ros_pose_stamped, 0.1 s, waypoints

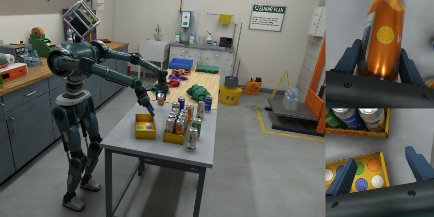R 648 -156 1018, 49 17 -85, 37 -93 3, 80. L 562 309 932, 3 -13 -99, 99 17 1, 57. Base. Camera 1101 -1555 1659, -25 89 -39, 95 29 7
right_pose: {position: {x: 0.6476, y: -0.1562, z: 1.0183}, orientation: {x: -0.944, y: -0.187, z: -0.269, w: 0.039}}
right_gripper: {position: 0.0796}
left_pose: {position: {x: 0.5619, y: 0.3088, z: 0.9320}, orientation: {x: 0.642, y: 0.764, z: -0.040, w: 0.052}}
left_gripper: {position: 0.0570}
base: {forward: 0.0000, left: 0.0000, turn_left: 0.000}

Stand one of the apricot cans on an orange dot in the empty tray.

right_pose: {position: {x: 0.6474, y: -0.1565, z: 1.0188}, orientation: {x: -0.943, y: -0.187, z: -0.272, w: 0.039}}
right_gripper: {position: 0.0786}
left_pose: {position: {x: 0.5620, y: 0.3083, z: 0.9400}, orientation: {x: 0.552, y: 0.815, z: -0.096, w: 0.148}}
left_gripper: {position: 0.0471}
base: {forward: 0.0000, left: -0.0002, turn_left: -0.001}
